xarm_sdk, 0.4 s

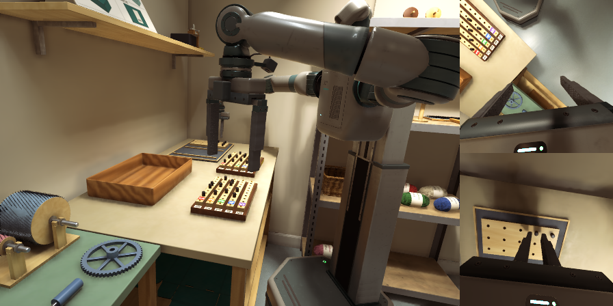R 464 -805 849, 0 0 -100, -92 38 0, 25. L 603 458 1066, 0 0 -100, -50 87 0, 128. Base. Camera 708 1022 1229, -17 -95 -26, -99 16 5
right.set_servo_cartesian([463.9, -805.2, 849.4, -179.9, -0.1, -112.6])
right.set_gripper_position(165)
left.set_servo_cartesian([603.2, 457.6, 1066.0, -179.9, -0.2, -149.9])
left.set_gripper_position(850)
base.move(0.0, 0.0, 0.0)

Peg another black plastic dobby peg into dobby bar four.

right.set_servo_cartesian([464.1, -804.9, 818.9, -179.9, -0.2, -112.6])
left.set_servo_cartesian([603.2, 457.6, 1066.0, -179.8, -0.2, -149.9])
